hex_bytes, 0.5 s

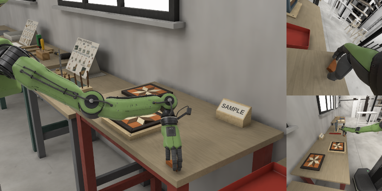R 97 660 1073, 2 100 0, 2 0 -100, 58, tips 15 10 124, 24 83 125, 6 83 125, -10 40 66. Base. Camera 683, -1 34 94, 100 4 0

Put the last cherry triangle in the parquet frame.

7FD80280D8248027FEA477FD8A7800800760800800764800800800800800800800
